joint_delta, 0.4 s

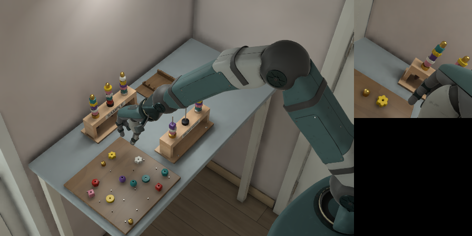R joints -21 35 102 5 17, 629 240 87, -3 18 -98, 99 12 0, 16, tips 15 25 124, 15 69 126, 7 44 74. Torso joints 581. Base. Camera -91 673 1090, 51 -44 -74, -64 -76 2

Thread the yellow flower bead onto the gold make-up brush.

R476588418486527500t500500500i500499500m500500500 B500500500
